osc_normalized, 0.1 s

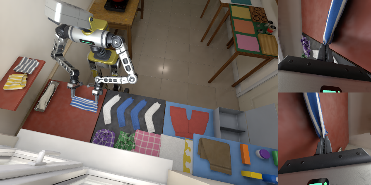R 420 -136 853, 74 -2 -68, 68 -2 74, 3. L 427 93 853, 74 -2 -67, -67 2 -74, 3. Base. Camera 780 551 1980, -43 -9 -90, -24 97 2

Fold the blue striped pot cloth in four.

[-0.055, 0.000, -0.031, 0.000, 0.000, 0.000, 1.00, -0.052, 0.001, -0.027, 0.000, 0.000, 0.000, 0.99, 0.000, 0.000, 0.000]
